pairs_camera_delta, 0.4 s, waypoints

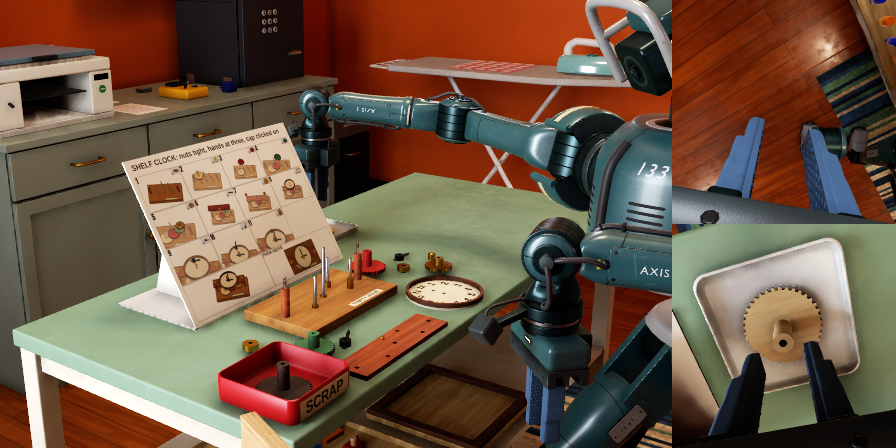R -42 -59 1907, 0 95 31, 61 -25 75, 31. L 236 227 1001, 1 95 30, -18 -30 94, 31. Base. Camera 604, 0 -95 -30

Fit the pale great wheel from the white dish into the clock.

R: position x=+0 y=+41 z=+13 rotation rx=-0.1 ry=+0.0 rz=+0.0 | L: position x=+0 y=+0 z=+0 | base forward=+0 left=+0 turn_left=+0.0
